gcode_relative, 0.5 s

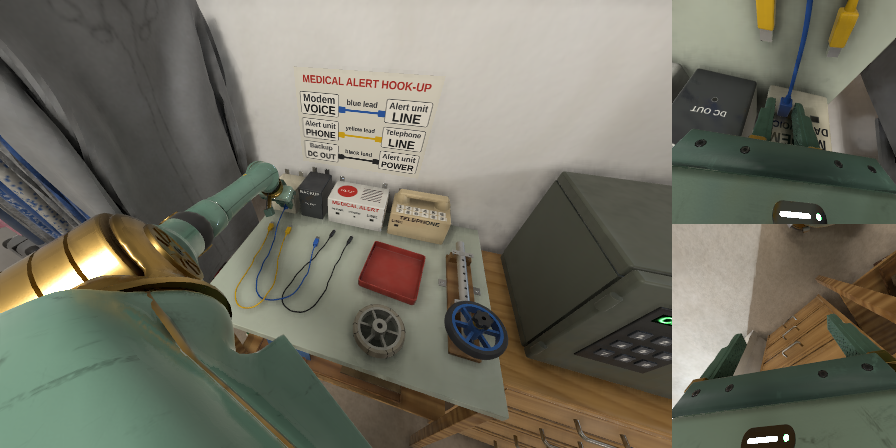R 375 -319 775, 0 0 -100, 0 100 0, 110. L 459 694 858, 41 24 -88, -50 87 0, 24. Base. Head 47 43. Camera 113 61 1411, 50 53 -68, 73 -69 0

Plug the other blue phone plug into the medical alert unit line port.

T2 G91 G1 X-16.8 Y-29.4 Z35.1 A0.0 B-0.8 C1.1 S23.7
